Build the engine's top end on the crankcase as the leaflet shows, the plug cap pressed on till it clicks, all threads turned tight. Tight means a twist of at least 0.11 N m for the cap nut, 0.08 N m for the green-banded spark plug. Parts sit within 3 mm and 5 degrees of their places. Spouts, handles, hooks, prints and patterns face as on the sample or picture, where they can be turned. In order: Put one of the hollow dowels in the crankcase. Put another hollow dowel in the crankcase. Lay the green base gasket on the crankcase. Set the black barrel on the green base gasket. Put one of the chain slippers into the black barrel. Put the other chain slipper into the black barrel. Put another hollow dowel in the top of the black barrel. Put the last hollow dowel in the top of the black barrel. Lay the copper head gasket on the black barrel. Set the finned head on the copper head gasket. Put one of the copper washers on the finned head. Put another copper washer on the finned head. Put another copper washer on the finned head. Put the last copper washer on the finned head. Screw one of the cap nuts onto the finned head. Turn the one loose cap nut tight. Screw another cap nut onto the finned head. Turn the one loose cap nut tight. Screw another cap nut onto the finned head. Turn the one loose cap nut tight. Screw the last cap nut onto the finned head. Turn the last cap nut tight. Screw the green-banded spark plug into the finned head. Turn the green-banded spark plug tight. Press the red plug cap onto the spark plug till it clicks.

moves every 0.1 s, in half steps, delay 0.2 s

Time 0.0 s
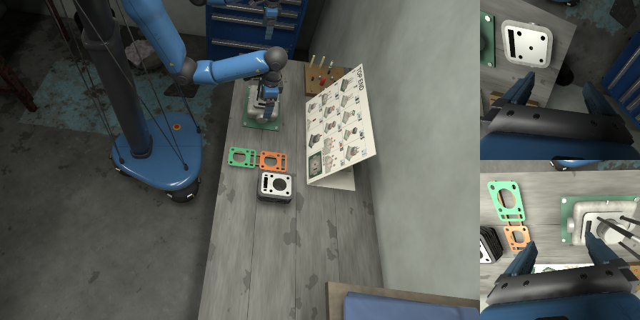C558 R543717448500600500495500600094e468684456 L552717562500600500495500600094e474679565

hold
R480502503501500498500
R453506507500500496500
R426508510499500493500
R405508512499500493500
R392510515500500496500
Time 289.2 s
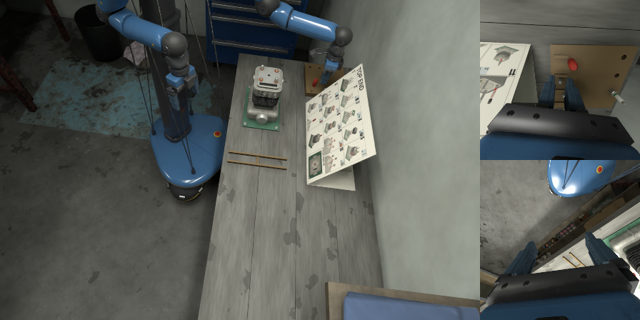C558 R468709445508599494561500579094e404661500 L617734504500600500520500598022e544667536

L516510500500474500500
L511506501501484498500
L506502501499490497500
L502502501498494499500
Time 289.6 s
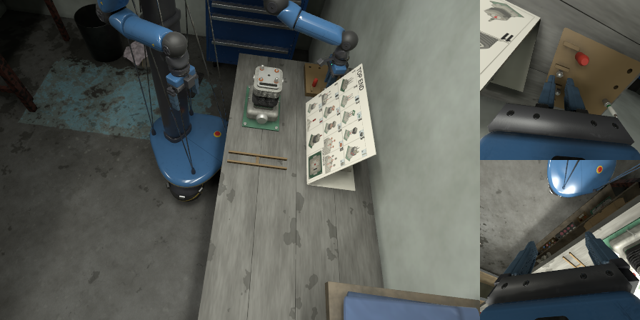C558 R468709445508599494561500579094e404661500 L623738504499600500489500599022e551663534

hold
hold
hold
L501516498
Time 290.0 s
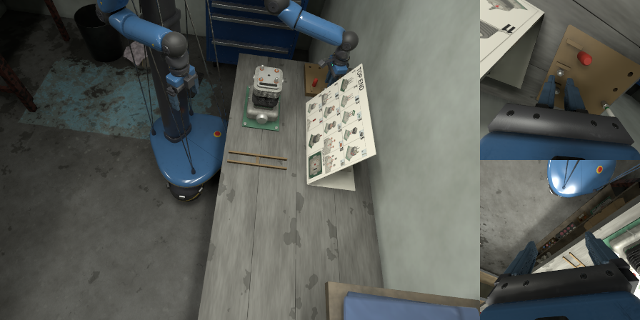C558 R468709445508599494561500579094e404661500 L624739504500600500484500599022e552663534

L501532498
L501534498
L501528498
L500522500
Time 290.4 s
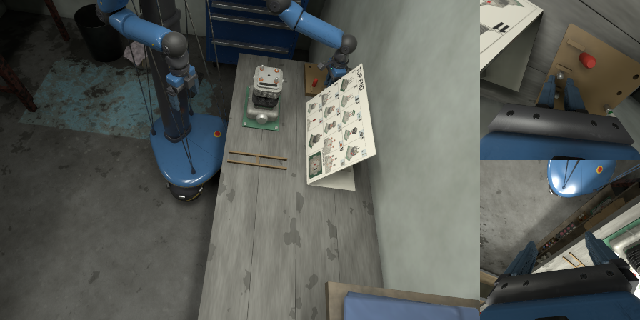C558 R468709445508599494561500579094e404661500 L624744504500600500484500599022e553662534

L499514502
L500506500
hold
hold
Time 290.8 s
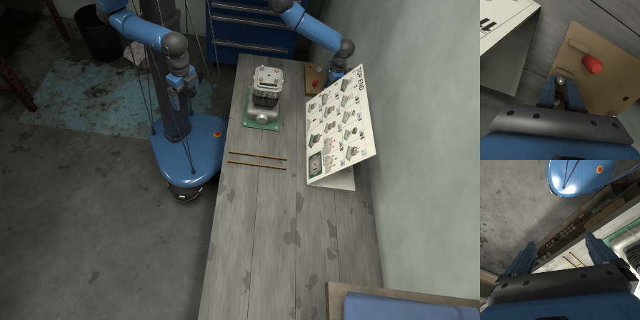C558 R468709445508599494561500579094e404661500 L624748504500600500484500599022e555660533

L499500502500500500478
L499500502
hold
hold
hold
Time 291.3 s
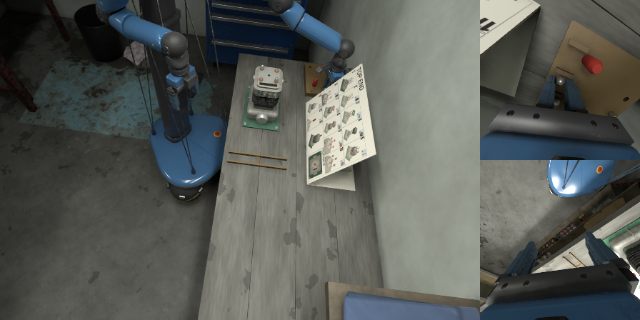C558 R468709445508599494561500579094e404661500 L624748504500600500484500599020e555660533

hold
hold
hold
L500478500500496500500
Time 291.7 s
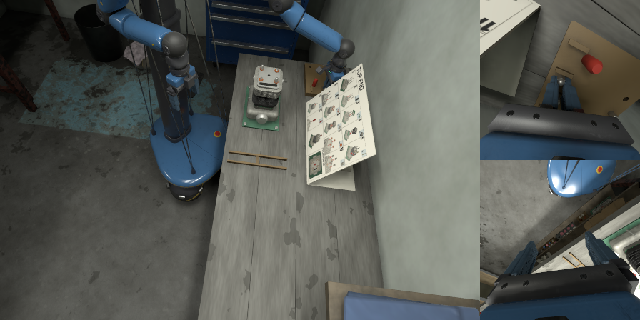C558 R468709445508599494561500579094e404661500 L624748504500600500484500599013e555660533

L497456501500488500500
L489448503502470501500
L481448506502452501500
L477446508500444500500
